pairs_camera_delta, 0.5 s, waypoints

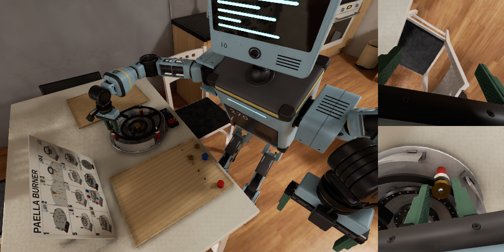R -391 12 1034, 1 72 69, -94 -22 25, 33. L 260 212 439, 1 72 70, 72 47 -50, 110. Base. Camera 815, -1 -72 -70

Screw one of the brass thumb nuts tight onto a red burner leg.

R: position x=+0 y=+0 z=+0 rotation rx=-0.6 ry=-27.0 rz=-26.1 | L: position x=+0 y=+0 z=+0 | base forward=+0 left=+0 turn_left=+0.0
